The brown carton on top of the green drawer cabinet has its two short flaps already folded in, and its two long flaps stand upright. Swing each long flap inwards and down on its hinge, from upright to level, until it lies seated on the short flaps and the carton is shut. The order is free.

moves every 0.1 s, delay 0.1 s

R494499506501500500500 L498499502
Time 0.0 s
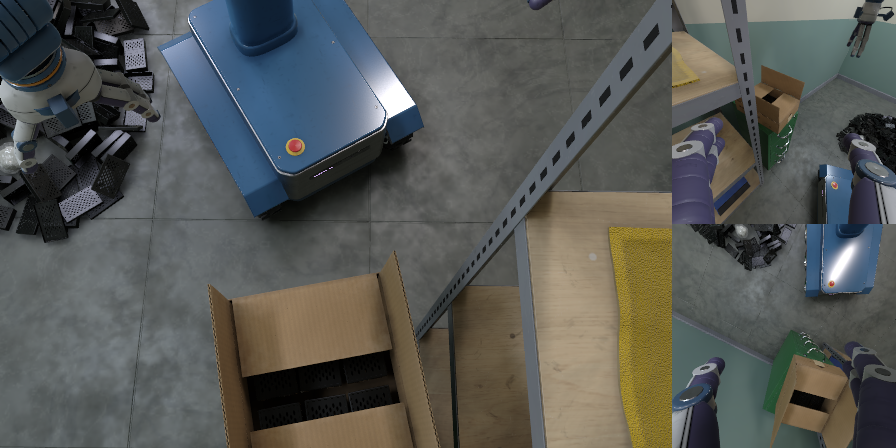C571 R430662330497600501586502552126t500425646i512574647m488574647e375580390 L574655358433549445434494575126t500575645i512426647m488426647e575575448

R491506498499501501500 L501499502
R493518480493502502500
R494527468489502504500
R496530462488502504500
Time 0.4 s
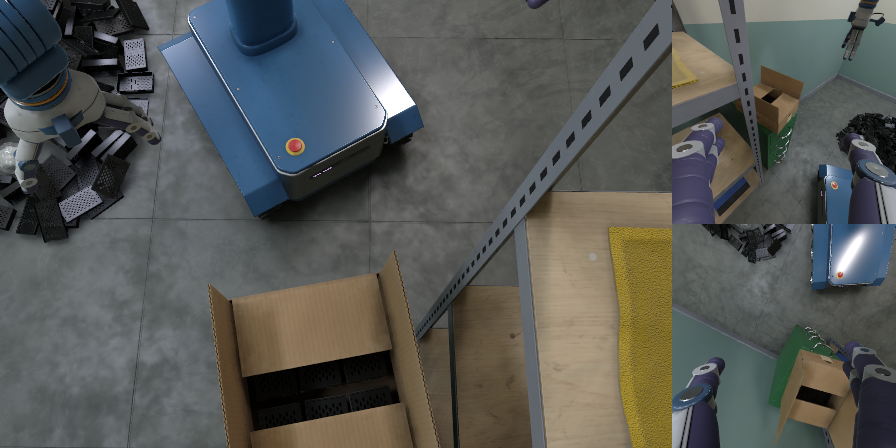C571 R429669321493600493586509550126t500425646i512574647m488574647e382577385 L574655358433549445434494575126t500575645i512426647m488426647e575575448

R497531460487502503500
R497531460486502503500
R497531460486502503500
R497532460487501502500
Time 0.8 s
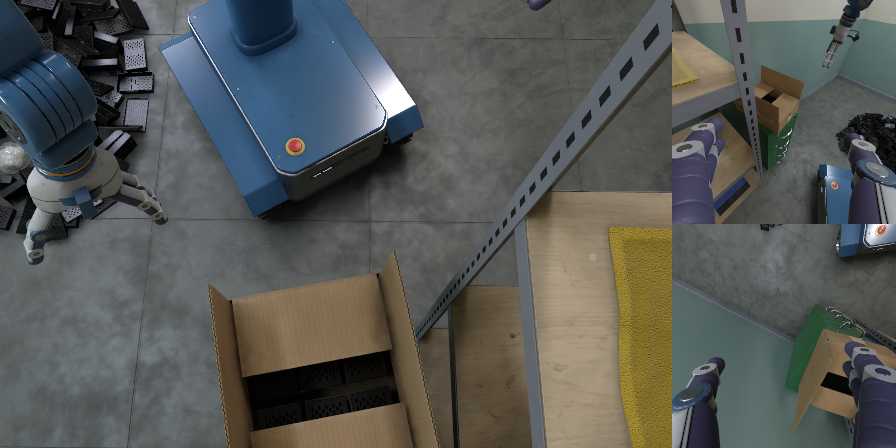C571 R429681304489597478587520545126t500425646i512574647m488574647e393576377 L574656358433549445434494575126t500575645i512426647m488426647e575575448

R498531461488501502500
R499531461488501502500
R499529465489501501500
R499526470490501500500
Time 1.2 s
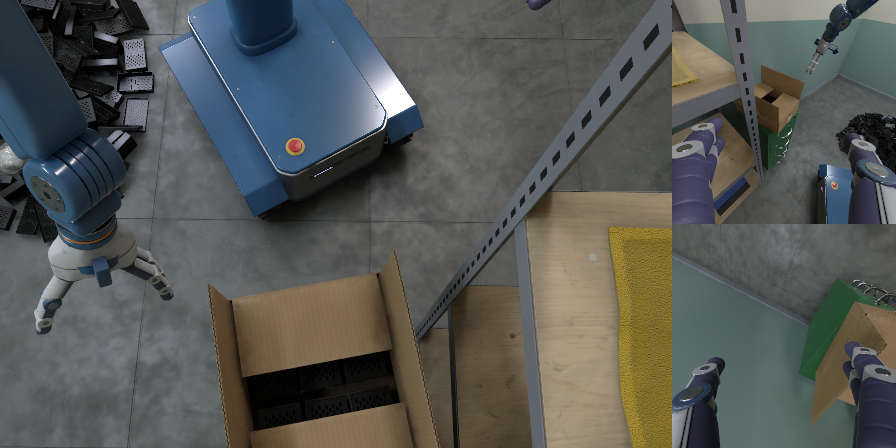C571 R429697283485591461587531539126t500425646i512574647m488574647e413586364 L574656358433549445434494575126t500575645i512426647m488426647e575575448

R498518480492500500500
R498507494
hold
hold
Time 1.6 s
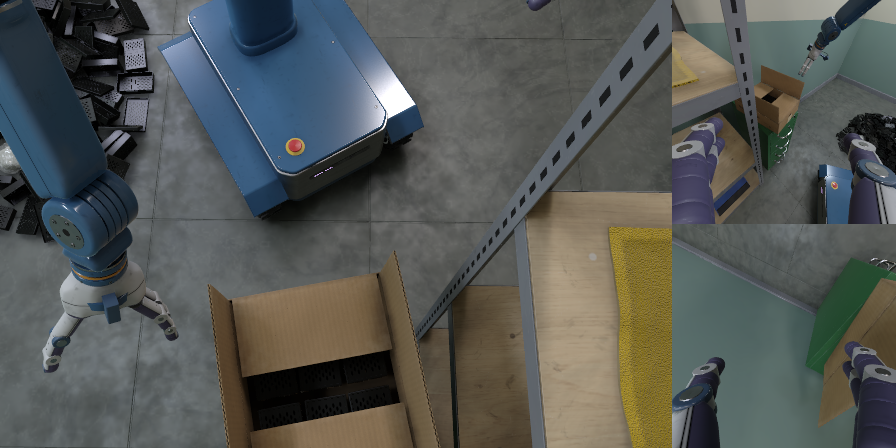C571 R429702276485588455587533537126t500425646i512574647m488574647e418591361 L574656358433549445434494575126t500575645i512426647m488426647e575575448

hold
R496499506
R499501505
R508508500498501500500
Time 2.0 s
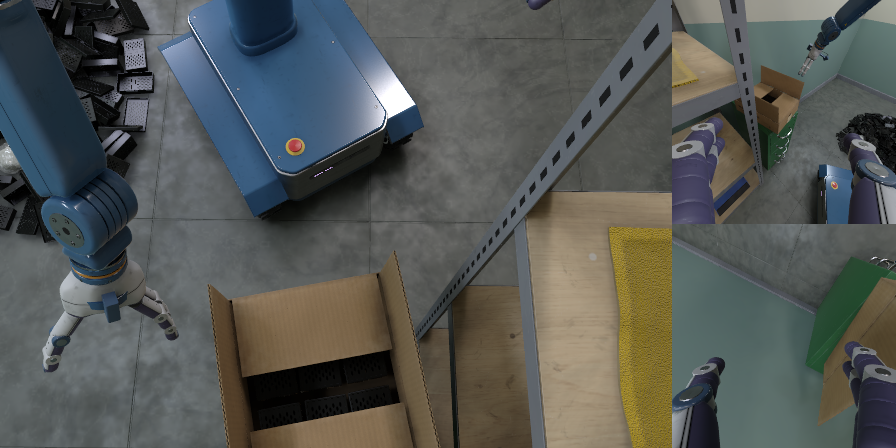C571 R430702276485588455587533537126t500425646i512574647m488574647e418591361 L574656358433549445434494575126t500575645i512426647m488426647e575575447

R519514497497500499500
R528517498497500498500
R533515500497499498500
R539512507498499497500
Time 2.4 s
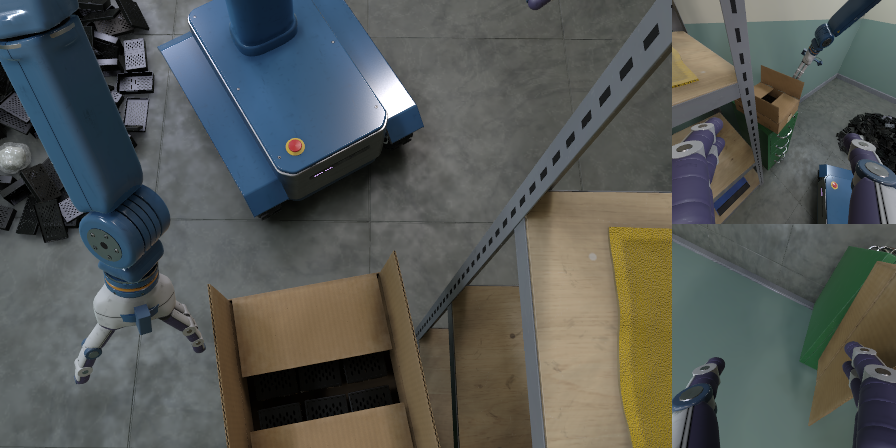C571 R442709273488587452588532536126t500425646i512574647m488574647e431598358 L574656358433549445434494575126t500575645i512426647m488426647e575575447

R542509513499498496500
R540510515499498496500
R534514514499498498500
R528519513499498500500
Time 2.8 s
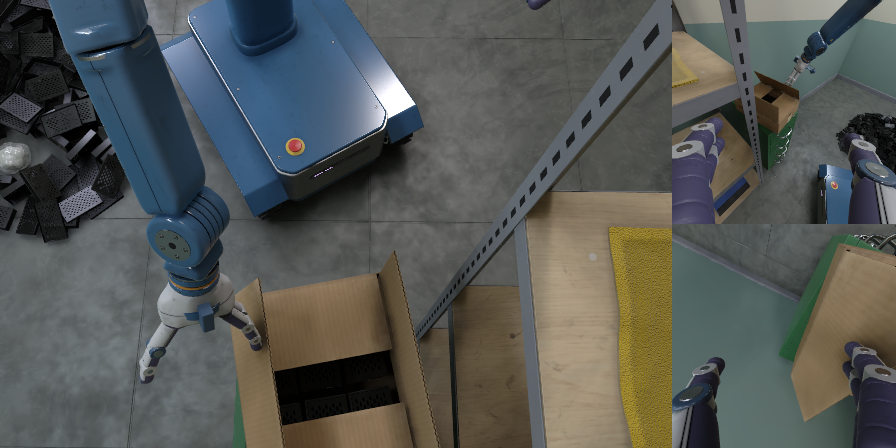C571 R458714275493587451588528538126t500425646i512574647m488574647e441601358 L574655358433549445434494575126t500575645i512426647m488426647e575575447

R522522511499498501500
R516523510499498501500
R511521510499498501500
R506516508499498502500
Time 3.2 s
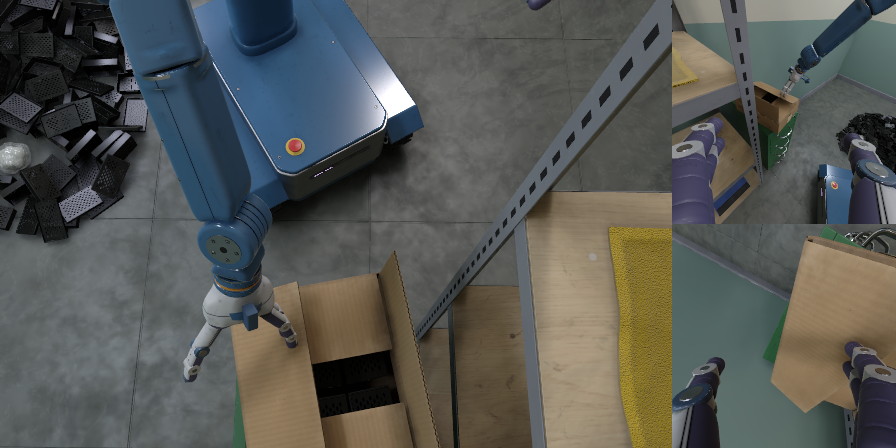C571 R469725276493587451586530541126t500425646i512574647m488574647e452612359 L574656358433549445434494575126t500575645i512426647m488426647e575575448

R502513508
R500509507499499501500
R498506507
R497503507499499501500
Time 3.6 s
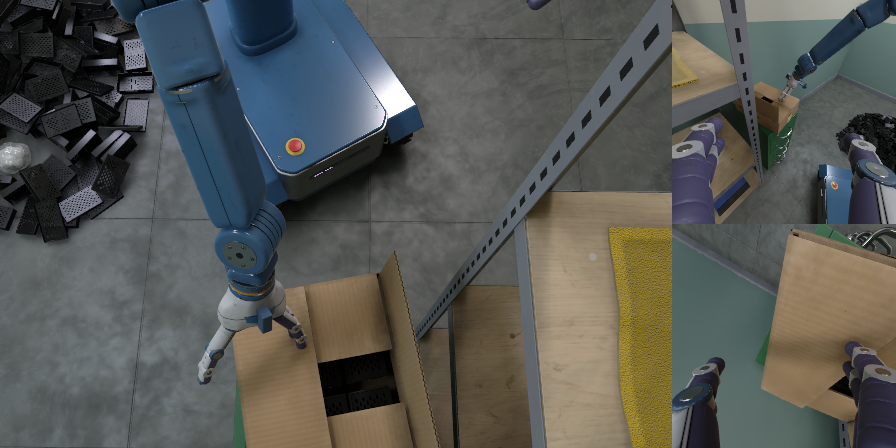C571 R471730276493587451585531543126t500425646i512574647m488574647e454617360 L574656358433549445434494575126t500575645i512426647m488426647e575575447

R499499507
R504491506499501499500
R510480505499503496500
R520468505499503494500
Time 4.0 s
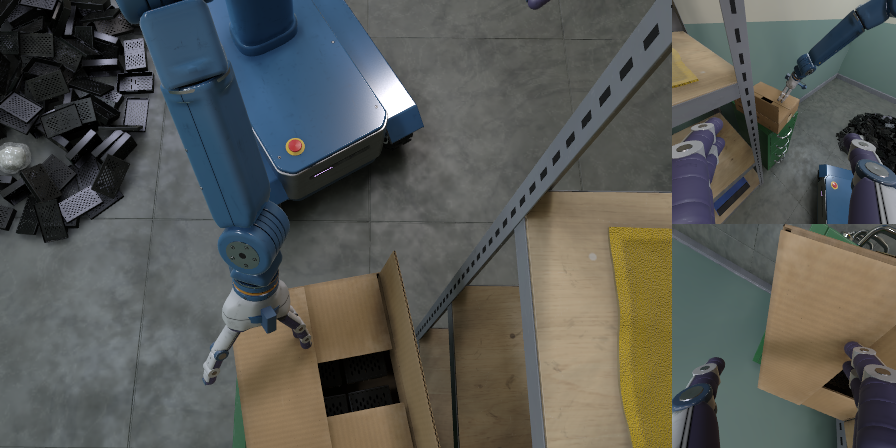C571 R474729276495587451586529542126t500425646i512573647m488574647e455618360 L574656358433549445434494575126t500575645i512426647m488426647e575575447

R527462507499503493500
R532459508498504492500
R534461509498504491500
R538463508498504491500
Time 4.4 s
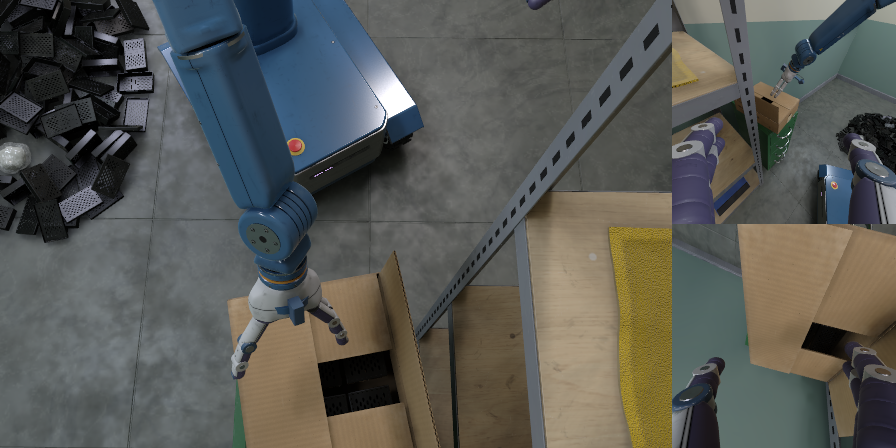C571 R487714277502586450591520538126t500425646i512574647m488574647e458607362 L574655358433549445434494575126t500575645i512426647m488426647e575575447

R540466508498503491500
R539473509498502492500
R537481510498502494500
R532493509498501496500
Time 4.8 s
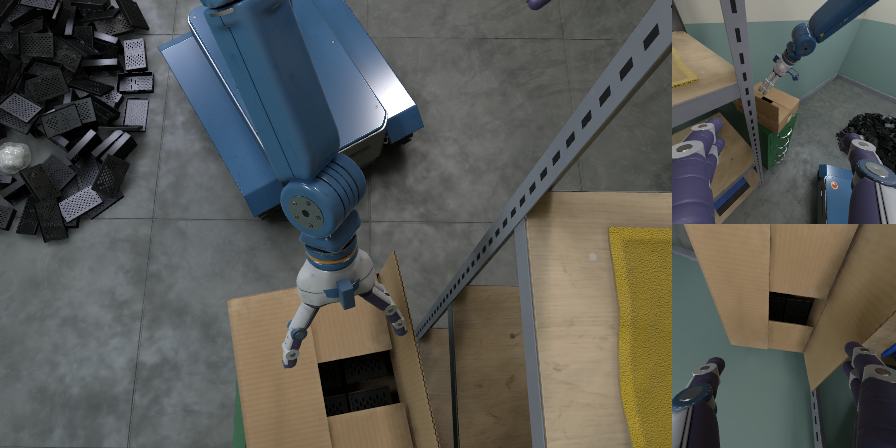C571 R506701278511584448594509534126t500425646i512574647m488574647e465599367 L574656358433549445434494575126t500575645i512426647m488426647e575575447

R525506508498499498500
R513518506499498500500
R502525504499498502500
R490525502499498503500
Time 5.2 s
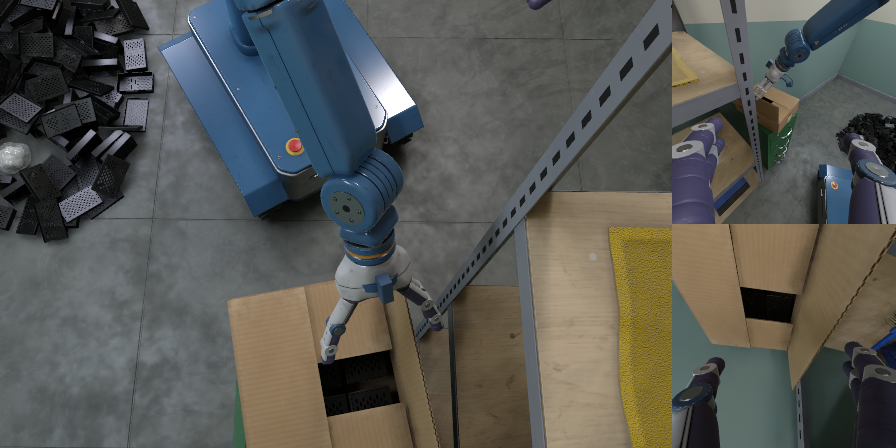C571 R516707280513584447593508536126t500425646i512574647m488574647e471607369 L574656358433549445434494575126t500575645i512426647m488426647e575575448

R478521500499497504500
R463510497500498505500
R452505495501499506500
R454506494500499506500
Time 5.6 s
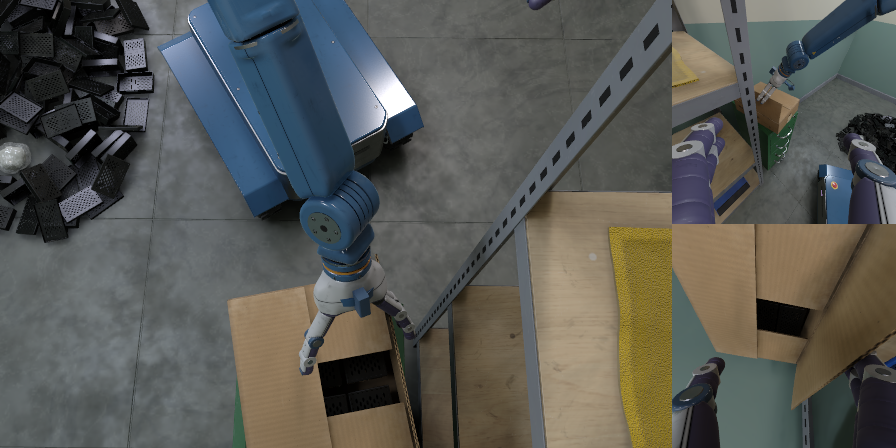C571 R503714277509585448591514539126t500425646i512574647m488574647e466610365 L574656358433549445434494575126t500575645i512426647m488426647e575575447

R460511496500499506500
R466516498500499505500
R472518500499499505500
R478519502498500505500
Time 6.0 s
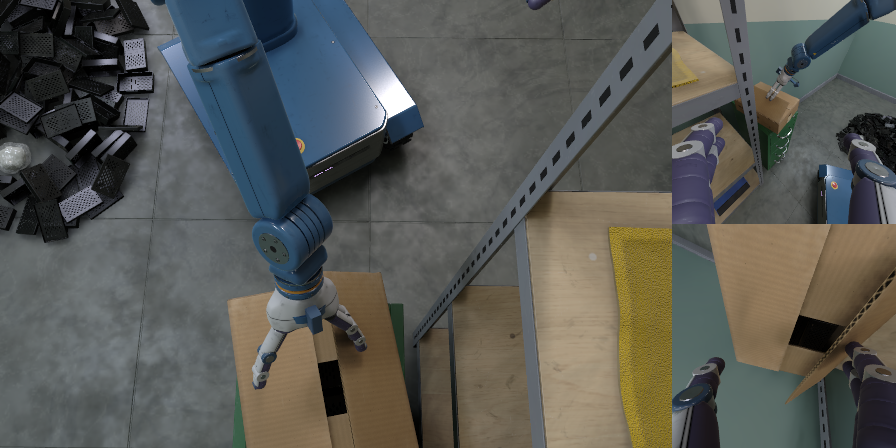C571 R491720274506586450589518541126t500425646i512574647m488574647e461613362 L574656358433549445434494575126t500575645i512426647m488426647e575575447

R483519503498500504500
R488515505498500503500
R492511506498500503500
R494508507
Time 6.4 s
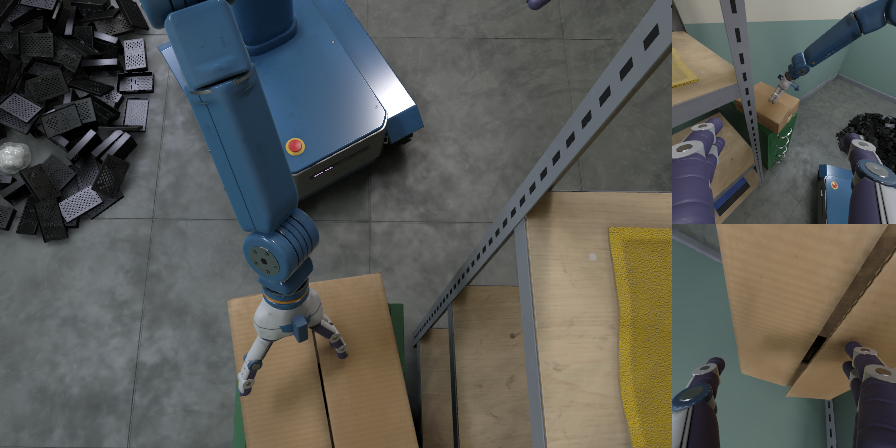C571 R485730272501586448588524542126t500425646i512574647m488574647e459624362 L574655358433549445434494575126t500575645i512426647m488426647e575575447

R495505507499500501500
R495502507498499501500
R495500507
hold
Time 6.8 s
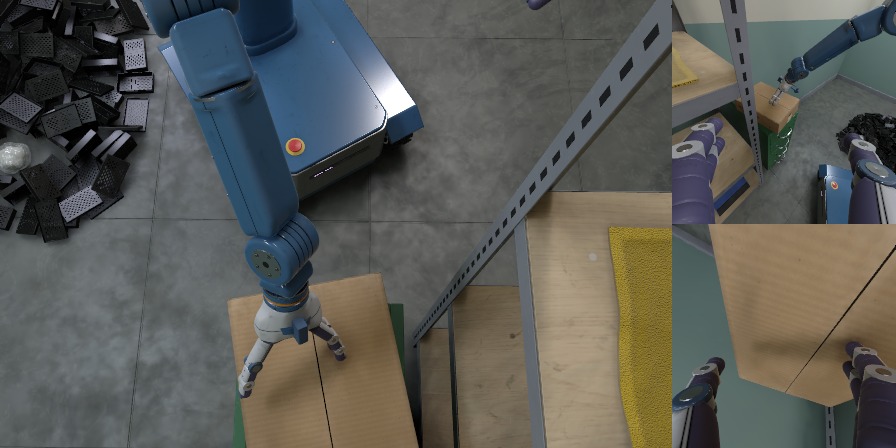C571 R485732272502585447587525543126t500425646i512574646m488574647e459626362 L574655358433549445434494575126t500575645i512426647m488426647e575575447

hold
R495497508
R494487510500501502500
R493474513500500503500
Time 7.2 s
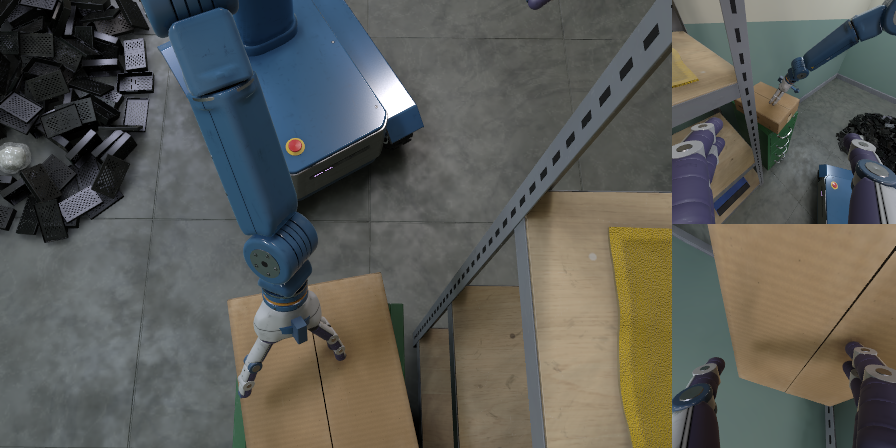C571 R485732273502585448587525543126t500425646i512574646m488574647e459626362 L574656358433549445434494575126t500575645i512426647m488426647e575575447

R491461518501500502500
R489455524502501502500
R486454529503501502500
R485457531504500501500
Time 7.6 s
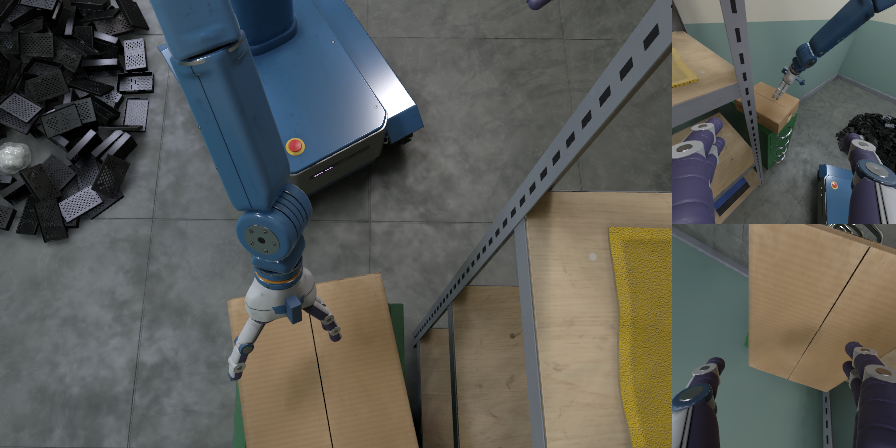C571 R483717279500587450586525544126t500425646i512574647m488574647e458609362 L574655358433549445434494575126t500575645i512426647m488426647e575575447

R485464529503500501500
R487472526502500501500
R490485517
R494495509
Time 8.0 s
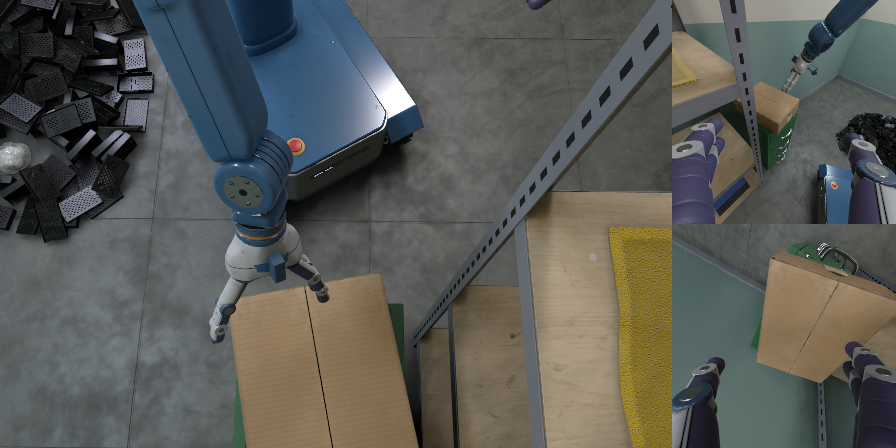C571 R479703289500589454586523546126t500425646i512574647m488574647e452587366 L574655358433549445434494575126t500575645i512426647m488426647e575575447

hold
hold
R496499505
hold
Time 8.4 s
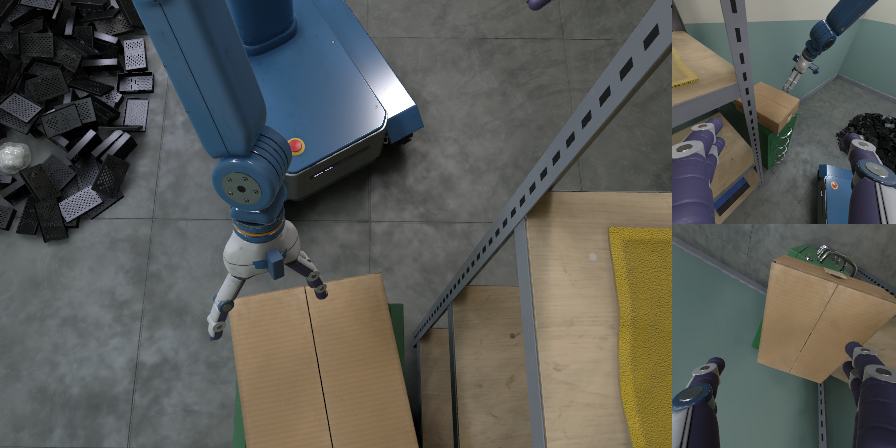C571 R479703289500589455586523545126t500425646i512574647m488574647e452587366 L574656358433549445434494575126t500575645i512426647m488426647e575575447

R496498506
R495498506
hold
hold
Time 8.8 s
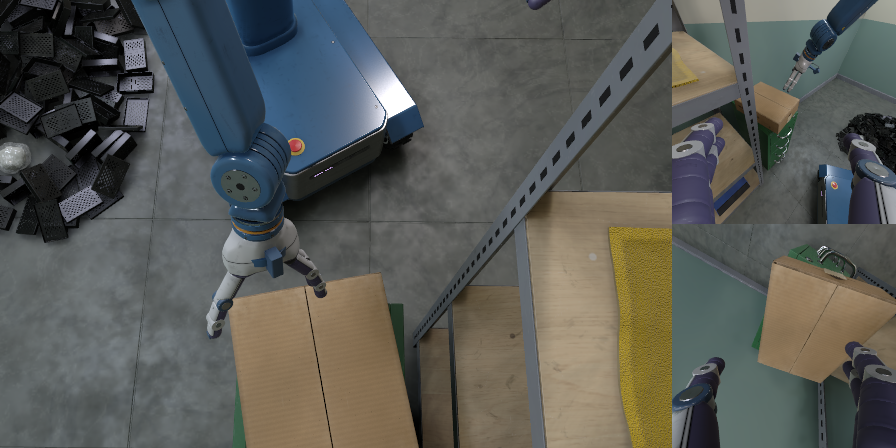C571 R478702289500589455586523545126t500425646i512574647m488574647e452587366 L574655358433549445434494575126t500575645i512426647m488426647e575575447

hold
hold
hold
hold
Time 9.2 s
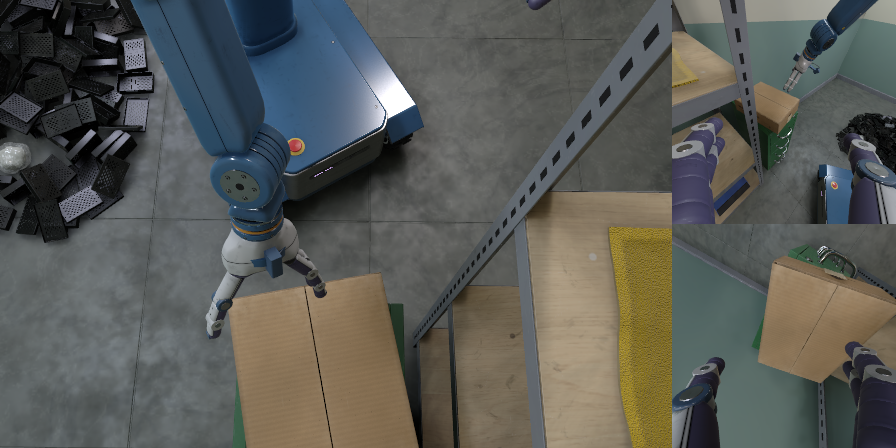C571 R478702289500589455586523545126t500425646i512574647m488574647e452587366 L574655358433549445434494575126t500575645i512426647m488426647e575575447

hold
hold
hold
hold
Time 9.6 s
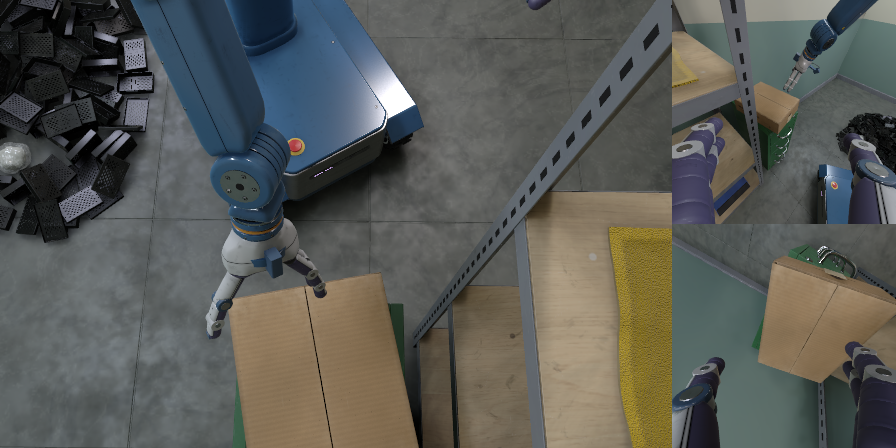C571 R478702289500589455586523545126t500425646i512574647m488574647e452587366 L574656358433549445434494575126t500575645i512426647m488426647e575575447

hold
hold
hold
hold
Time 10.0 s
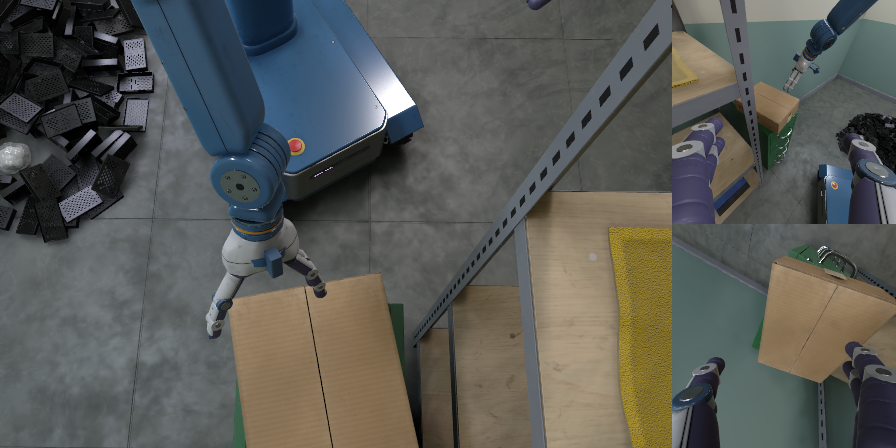C571 R478702289500589455586523545126t500425646i512574647m488574647e452587366 L574656358433549445434494575126t500575645i512426647m488426647e575575447

hold
hold
hold
hold
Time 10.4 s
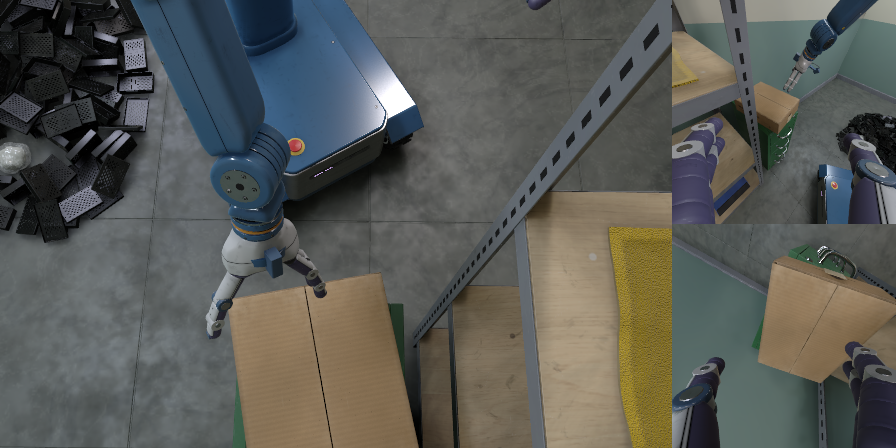C571 R478702289500589455586523545126t500425646i512574647m488574647e452587366 L574656358433549445434494575126t500575645i512426647m488426647e575575447

done
